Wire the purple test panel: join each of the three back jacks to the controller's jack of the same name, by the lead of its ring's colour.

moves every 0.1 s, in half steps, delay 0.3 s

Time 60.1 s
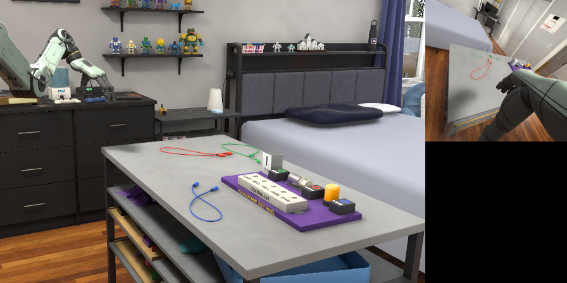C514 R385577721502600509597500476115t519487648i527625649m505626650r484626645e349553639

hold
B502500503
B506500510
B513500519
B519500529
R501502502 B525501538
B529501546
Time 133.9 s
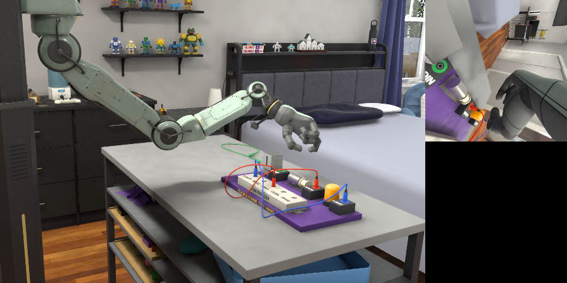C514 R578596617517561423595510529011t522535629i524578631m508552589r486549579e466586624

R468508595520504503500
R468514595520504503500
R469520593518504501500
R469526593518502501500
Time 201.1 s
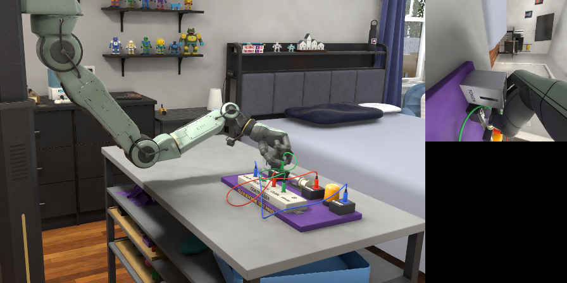C514 R565617635535563430591496542000t522543629i525567631m508555575r486551568e446604623

R498512501
hold
hold
R498514499t505518490i503481488
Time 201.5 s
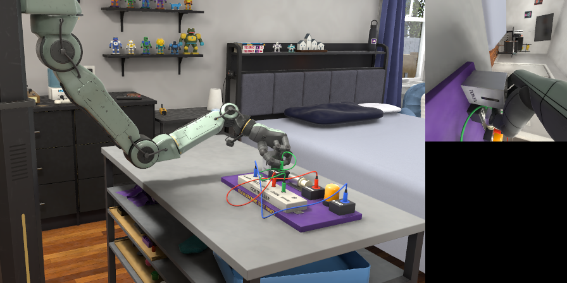C514 R565618636535563430591495542000t522543628i525567631m508555575r486551568e445605623

R498516499t505519490i503480487
R496520499
R496520499
R498522499
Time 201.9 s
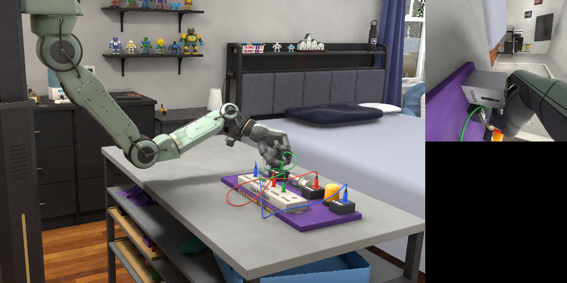C514 R565618635535563431591495542000t522543628i525567632m508555575r486551568e445605623

R498524499
R496524499
hold
Rt504519490
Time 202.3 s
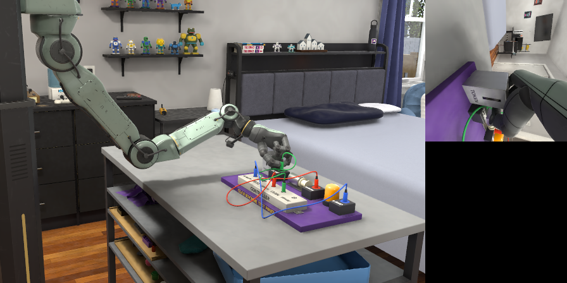C514 R565618635536562431591495542000t521543628i525567632m508555575r486551568e445605623

hold
hold
hold
R500516500
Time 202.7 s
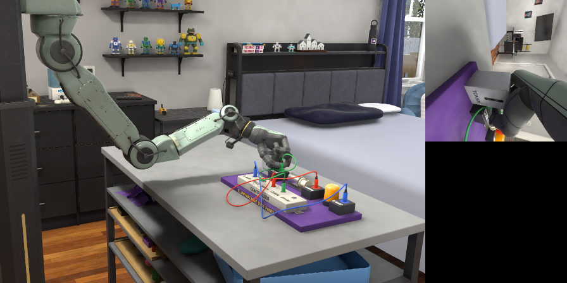C514 R565619635535563431591495542000t521543628i525567632m508555575r486551568e445605623

R500518500
hold
R501512502
R501502502
R501498502
R501494502
hold
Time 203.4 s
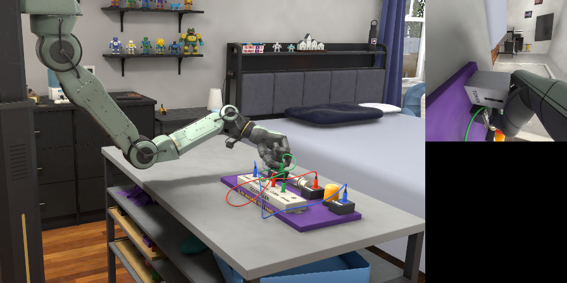C514 R565619635535563431591495542000t521543628i525567632m508555575r486551568e445605623

hold
hold
hold
hold
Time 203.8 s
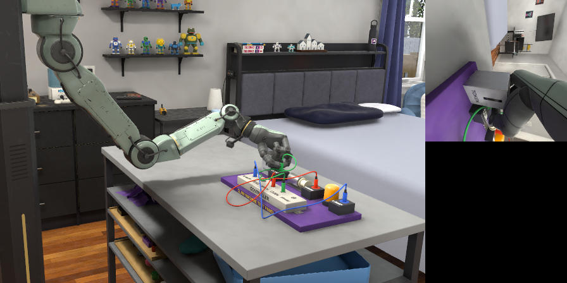C514 R565619635535563430591496542000t522543629i525567632m508555576r486551568e445605623

Rt502514492i502486491
R499500502t500504498i500496498
Rt500499500i499500500
Ri499501500
Rt500499500i500501500
Rt500499500i500501500
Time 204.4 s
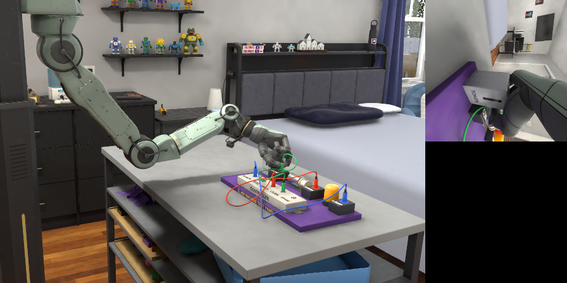C514 R565619636535563430591496542000t522543629i526567632m508555576r486551568e445605623

Rt500496500i500504500
Rt500492500i499509499m500500503r500498504
Rt501495500i499507499m500498509r500499506
Rt500499500i499503499m500496510r500499506
Rt500502500m500499509r500499507
hold
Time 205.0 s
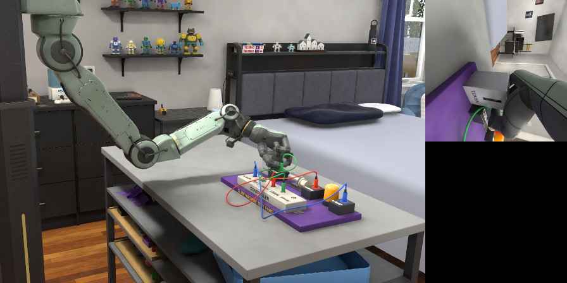C514 R565619636535563430591496542010t522536629i525575631m508554578r487550570e445605623

Rr500499504
R499490502m500500501
R497476503
R491450510
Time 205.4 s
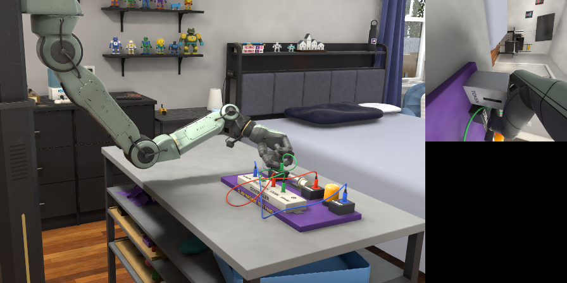C514 R565619636535563430591496542008t522537629i524576631m508552588r487549578e445605623

R486428515t500498500i499502500m500500501
R474414514t500494500i499506500
R462414504t500491501i499509499
R449424482t500489501i499510499
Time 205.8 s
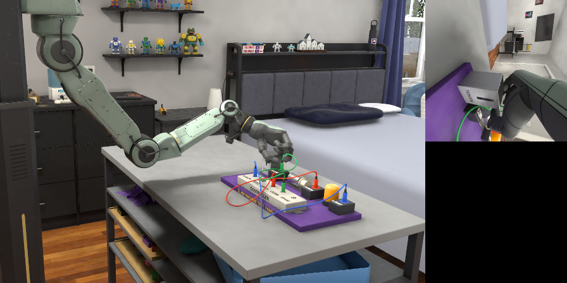C514 R564611637535563430591496542008t522537629i524576631m508552589r487548579e446603625

R437440458t499489503i498510503
R423464446t496490508i498508507
R419484447t497494507i498507509
R430492458
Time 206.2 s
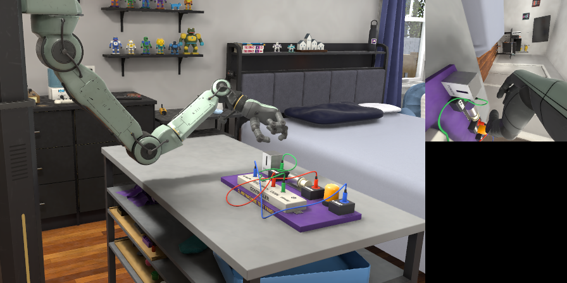C514 R556595637536563431590495543022t522528630i523585630m508552590r487548579e446603626

R446492471t499499502
R463492484t500499501
R478492490t501499501
R491492495
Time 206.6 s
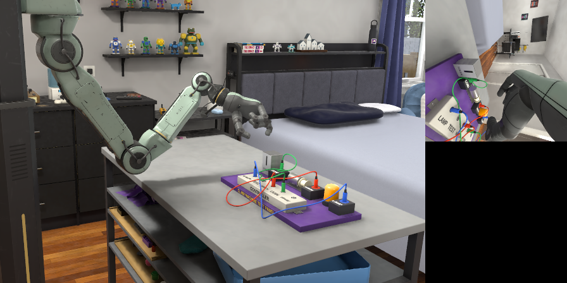C514 R538589626536563431590495543037t519518638i520595640m508552590r487548579e436611620

hold
hold
Rt500500499i500500499
R506502502t501504493i501497494
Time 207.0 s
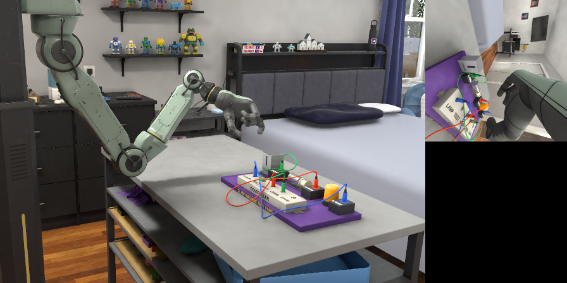C514 R534588624535563431591496542038t519517639i520596640m508552590r487548579e436611620

R515504506t502507490i502493490
R532510513498502499500t502509492i502491492
R546518521496502499500t502510497i502491497
R556532530492500498500t501508499i501490500
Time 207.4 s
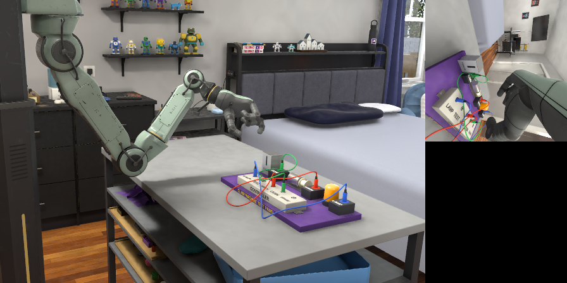C514 R535588625535563430591496542034t520520634i521593636m508552590r487548579e437611621

R560542537490498497500i501490500
R562546539488498497500t500503500i500495500
R564548538488498497500t500505500i500497500
R562554533488498497500t500498499i500498499
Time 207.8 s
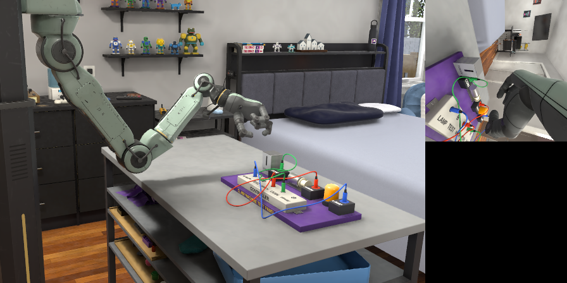C514 R544592629534560428591497541018t522530629i523582631m508552590r487548579e440608623

R555556525491498495500t501504497i502491496m500500497r500500498
R542552507495498497500t500501500i500499500m499500500r500500501
R528546489t500503501r500500501
R515534483t500501500i500501501m500500501r500500501
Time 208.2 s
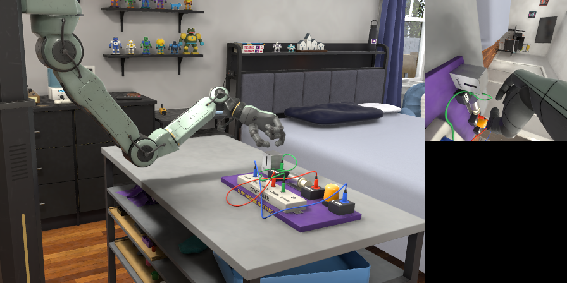C514 R560604637535552422591500541011t522533628i524575630m508552590r487548579e445603627

R506522487500498500500t500502501i500502501
R502510492t500501500
R501506496
hold
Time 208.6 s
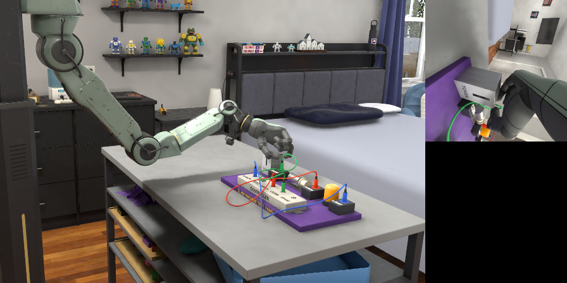C514 R565612635536550421591500541007t523537628i524573630m508552589r487548580e445604626

hold
hold
Rt500503500i500496500
Rt499504500i500495500
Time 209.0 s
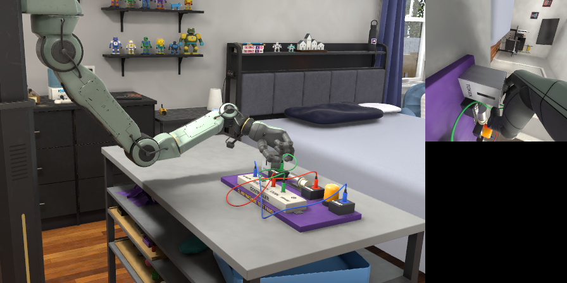C514 R565614634536550421591500542007t523538628i524575631m508552589r487548580e445604625

Ri500495500
Rt500503501i501495500
Ri501495500
Rt500503500i500495500
Rt500504499i500499499
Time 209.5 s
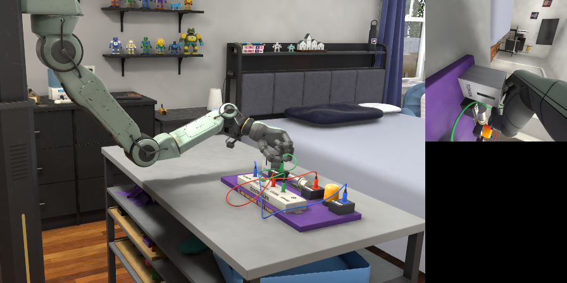C514 R565614634536550422591500542001t522541628i524571631m508552589r487548580e445604625

Rt500505499
Rt500499500i500499500
Rt501506496i501492496m500500499r500500498
R498500499t502511493i503487493m500500496r500500496
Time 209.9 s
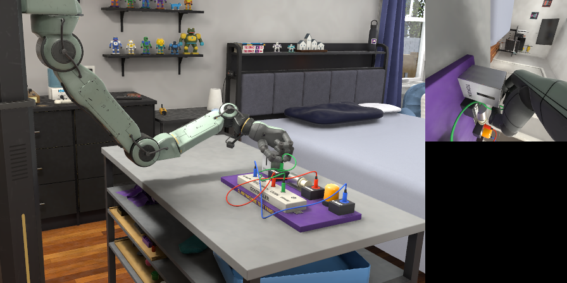C514 R565614634536550422591500542000t522544629i525566631m508552589r487548580e445604625

Rt501509495i502490495
Rt501509496m500500496r500500496
Rt501511495i500488493m500500496r500500497
R500502500i501489494m500500496r500500497
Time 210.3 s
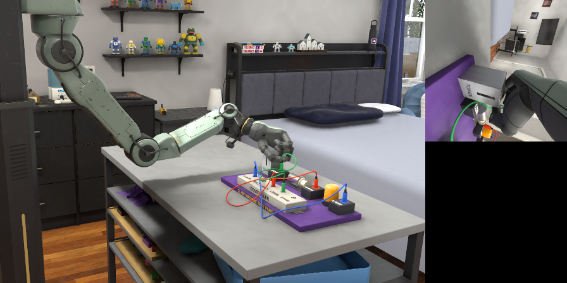C514 R565614634536550422591500542000t523546628i526565630m508552587r487548577e445604625

R500504500t502508496i502491495m500500496r500501497
R500508500t502510496i502490495m500500496r500501497
R500512500t502512494i502488493m500500496r500501497
R500516500t503514493i503486492m500501497r500501497
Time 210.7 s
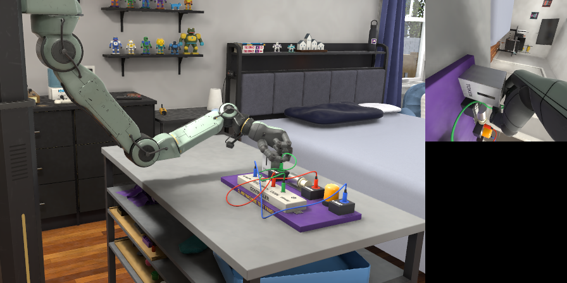C514 R565614634536550422591500542000t522546628i525564630m508552581r487549573e445604625

R499520498t503516491i502483489r500501498
R497524497t503518490i501481488m500501499r500502498
R498522499t505520489i504480487m500501499
R499526498
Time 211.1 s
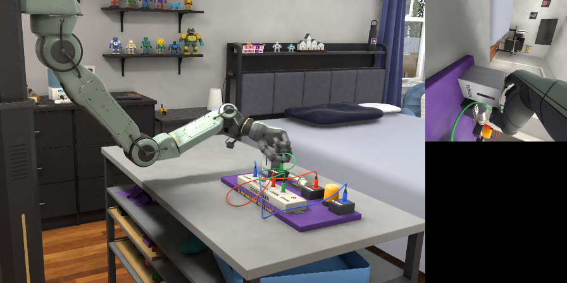C514 R565614634537550422591499542000t521547628i526564631m508553577r487550569e445604625

R499530498
hold
hold
R499534498
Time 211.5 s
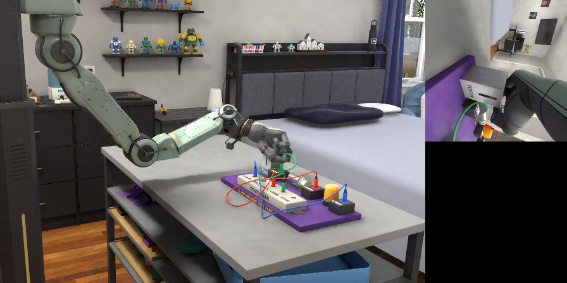C514 R565614634537550422591498542000t520547627i525564630m508554576r487552567e445604625

hold
R499530498497500503500
R500522500t505519489i504480487
R500516500t504512493i503487491m500500502r500499503
R501510498t503500498i500500497m500499507r500497507
R501506498t502491502i499510500m500499512r500498507
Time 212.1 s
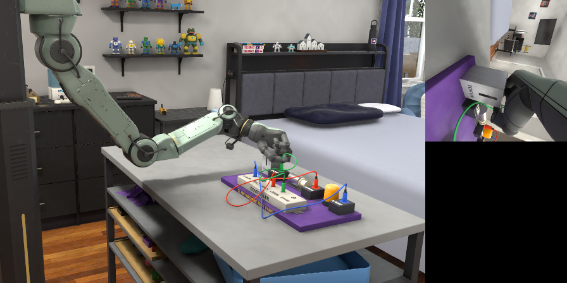C514 R565614634537550422591498542000t520548627i525564630m508554576r487552567e445604625

R500504500t502490502i498511501m500499510r500498508
R500500500t502491502i499510501r500499506
R499494502t501499501i500501501m500500502
R497490503t500498500i500501500m500500501r500500502
